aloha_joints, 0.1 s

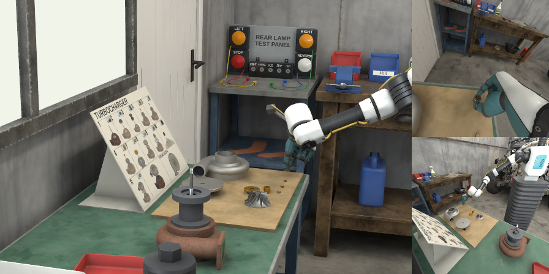R joints -13 56 68 19 -76 142, 214 -755 45, 22 -27 -94, -77 -63 0, 6, tips 15 32 125, 16 62 126, 7 44 66, -10 41 59, -21 40 53. Torso joints 442. Base. Camera 1022 1155 655, -26 -93 -25, -96 27 2
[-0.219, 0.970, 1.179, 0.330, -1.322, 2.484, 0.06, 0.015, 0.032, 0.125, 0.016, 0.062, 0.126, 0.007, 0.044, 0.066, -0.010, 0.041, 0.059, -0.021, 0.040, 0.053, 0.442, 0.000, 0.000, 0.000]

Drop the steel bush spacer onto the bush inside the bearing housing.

[-0.355, 1.101, 1.363, 0.456, -1.375, 2.570, 0.00, 0.016, 0.038, 0.123, 0.017, 0.055, 0.124, 0.007, 0.044, 0.066, -0.010, 0.042, 0.059, -0.021, 0.040, 0.053, 0.442, 0.000, 0.000, 0.000]
